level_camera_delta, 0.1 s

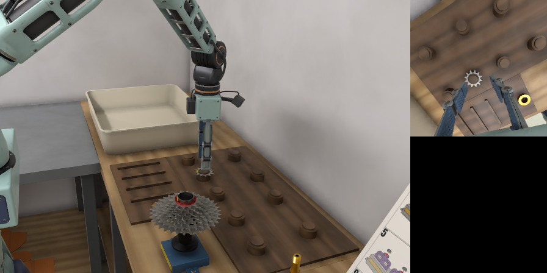R 15 488 964, -1 100 -1, 12 -1 -99, 62. Base. Camera 574, 1 41 91, 100 -3 0

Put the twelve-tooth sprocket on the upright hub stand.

R502517512501501499500 B500500500
